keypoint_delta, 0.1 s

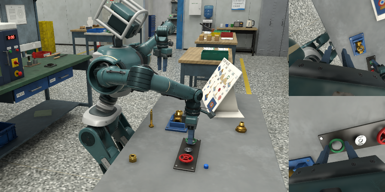R 207 578 1089, -1 100 0, -28 0 -96, 49. L 99 353 1507, 0 100 1, 62 1 -78, 32. Base. Camera 1434, 0 32 95, 100 1 0

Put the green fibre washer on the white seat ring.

R498474512499500495502500505 L500500500
